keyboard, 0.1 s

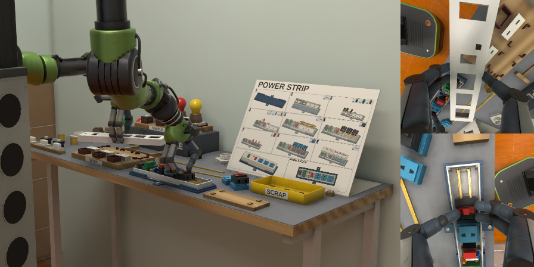R -44 408 1586, 15 98 -13, -69 1 -72, 23, tips 0 -20 129, 12 20 131, -12 20 131. L -238 337 1767, 0 100 -1, 25 1 97, 51, tips 0 33 145, 12 -35 146, -12 -35 146. Base. Camera 444, 0 18 98, 100 0 0

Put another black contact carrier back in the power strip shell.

R> a1 w1 x15 L> x15
